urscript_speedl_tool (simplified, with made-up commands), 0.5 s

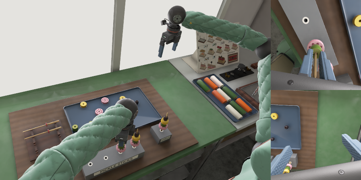R 252 612 1001, 0 100 0, 73 0 69, 110. L 37 791 520, 0 100 0, 14 0 99, 15. Base. Camera 1809, 8 67 73, 99 -12 0

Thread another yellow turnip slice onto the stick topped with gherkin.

right: speedl(in_tool([-0.001, -0.002, -0.001, 0.00, 0.00, 0.00]), a=5)
right: rq_move(0)
left: speedl(in_tool([0.094, 0.045, -0.032, -0.01, -0.06, 0.00]), a=5)
left: rq_move(142)
set_base([0.000, 0.000, 0.000])
